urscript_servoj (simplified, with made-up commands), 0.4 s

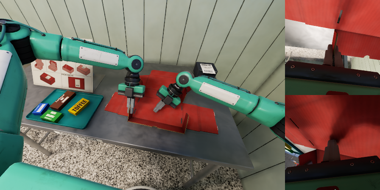R joints 75 27 -81 96 105 -71 71, 530 28 17, -27 52 -81, -20 -85 -48, 0. L joints 109 33 -118 105 130 -83 57, 460 143 66, -50 -2 -87, -2 -100 3, 2. Torso joints 485. Base. Head 12 44. Camera 134 17 500, 70 15 -70, 21 -98 0
right: servoj([1.3090, 0.4686, -1.4209, 1.6673, 1.8396, -1.2329, 1.2324])
right: rq_move(255)
left: servoj([1.9091, 0.5818, -2.0590, 1.8277, 2.2609, -1.4550, 1.0012])
left: rq_move(250)
set_torso([0.485])
set_base([0.000, 0.000, 0.0000])
set_head([0.2079, 0.7676])

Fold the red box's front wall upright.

right: servoj([1.3042, 0.4649, -1.4298, 1.6638, 1.8272, -1.2283, 1.2317])
left: servoj([1.8935, 0.5769, -2.0599, 1.7970, 2.2864, -1.4696, 0.9811])
left: rq_move(254)
set_torso([0.484])
set_base([0.000, 0.000, -0.0005])
set_head([0.2091, 0.7674])
